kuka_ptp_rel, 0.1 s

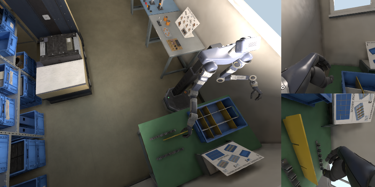R joints 28 26 6 71 -2 -46 -64, 553 -534 982, 8 -70 -71, 97 23 -11, 25, tips 15 27 125, 21 67 125, 4 67 125, -13 67 121, -27 69 109. L joints 24 6 27 112 54 -71 -13, 469 364 1143, 59 -41 -69, -79 -44 -42, 25, tips 15 -27 124, 21 -67 125, 4 -67 125, -12 -67 122, -28 -70 109. Torso joints 755. Base. Camera 470 -1108 2326, -34 20 -92, 33 94 8

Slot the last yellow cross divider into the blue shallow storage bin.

R: PTP_REL {A1 0.40, A2 1.21, A3 0.37, A4 -1.79, A5 -1.22, A6 0.66, A7 0.90}
R: GRIP(24.3)
